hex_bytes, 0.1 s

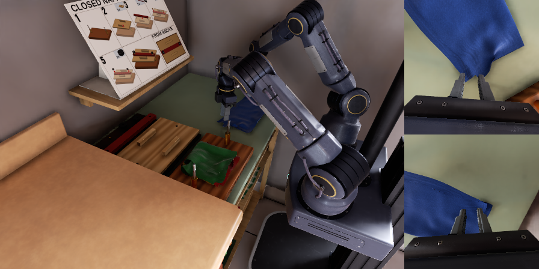R 237 639 1164, -8 100 1, 12 0 99, 22. L 105 639 965, 0 100 0, 30 0 -95, 27. Base. Camera 680, 1 61 79, 100 -1 0

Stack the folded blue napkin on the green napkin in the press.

7857837B17F182686DB0E8417B17C180B7F98CEAF8800800800
